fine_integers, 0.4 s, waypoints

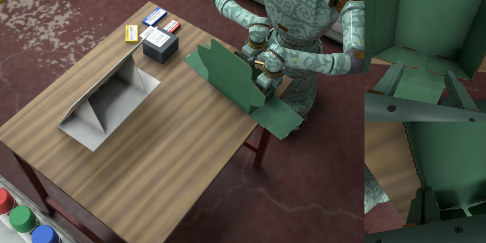R 506 91 70, 3 0 -100, 100 -2 3, 2. L 586 235 89, 1 0 -100, -100 -1 -1, 67. Base. Camera 1545 756 1459, -38 -39 -84, -72 69 1
50557,9060,7014,22244,21848,296,232,58559,23493,8891,-22260,22064,-162,6720,0,0,0

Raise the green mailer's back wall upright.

50679,9153,9745,22282,21827,261,3448,58830,23576,8036,-22348,22141,37,6779,12,2,-1
